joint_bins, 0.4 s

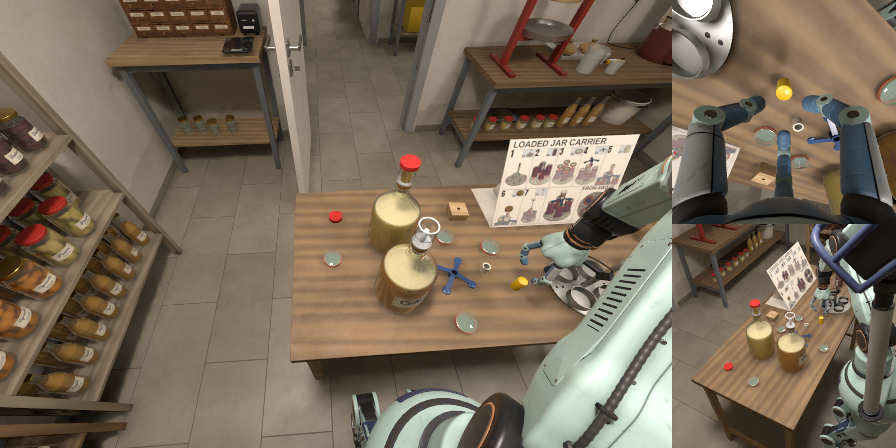R joints 46 39 101 8 36 -142, 338 -366 112, -1 1 -100, 0 100 1, 49, tips 0 -33 146, 28 16 147, -28 16 147. Torso joints 291. Base. Camera 45 205 773, 59 -4 -81, -6 -100 0

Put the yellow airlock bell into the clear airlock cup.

128 134 127 129 123 127 87 128 128 128 128 128 128 128 128 128 128 128 128 128
